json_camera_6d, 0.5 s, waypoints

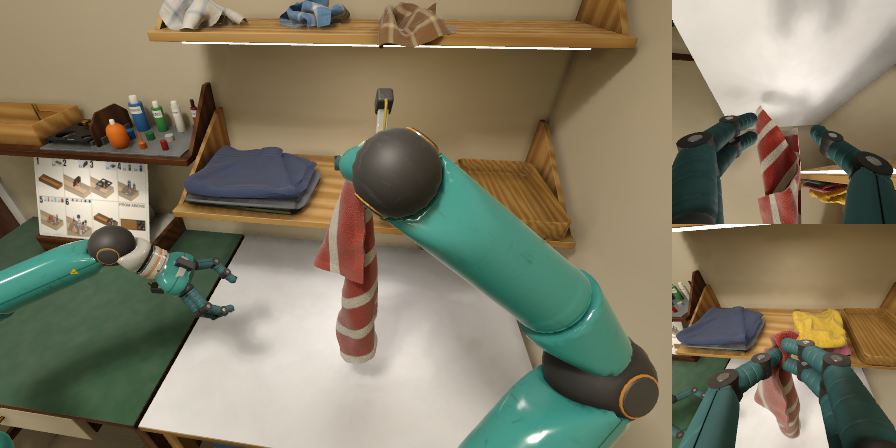R 50 -92 508, 0 -22 98, 100 0 0, 0, tips 0 -10 145, 12 5 147, -12 3 146. L -233 148 732, 69 47 55, -4 -74 68, 58, tips 0 38 145, 12 -37 146, -12 -38 146. Base. Camera 1601, -1 -80 -60
{"right": {"position": [0.050, -0.092, 0.508], "rotation": [-0.001, -0.976, -0.219, 1.000, 0.000, -0.005], "gripper": 0.000, "thumb": [0.000, -0.010, 0.145], "index": [0.012, 0.005, 0.147], "middle": [-0.012, 0.003, 0.146]}, "left": {"position": [-0.233, 0.148, 0.732], "rotation": [-0.726, 0.487, 0.485, -0.042, -0.736, 0.676], "gripper": 0.058, "thumb": [0.000, 0.038, 0.145], "index": [0.012, -0.037, 0.146], "middle": [-0.012, -0.038, 0.146]}, "base": [0.000, 0.000, 0.000]}

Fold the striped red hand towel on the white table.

{"right": {"position": [0.051, -0.092, 0.508], "rotation": [-0.002, -0.976, -0.220, 1.000, 0.000, -0.005], "gripper": 0.000, "thumb": [0.000, 0.017, 0.129], "index": [0.012, -0.017, 0.134], "middle": [-0.012, -0.017, 0.135]}, "left": {"position": [-0.180, 0.141, 0.757], "rotation": [-0.608, 0.584, 0.538, -0.044, -0.701, 0.712], "gripper": 0.042, "thumb": [0.000, 0.027, 0.144], "index": [0.012, -0.028, 0.146], "middle": [-0.012, -0.028, 0.146]}, "base": [0.000, 0.000, 0.000]}
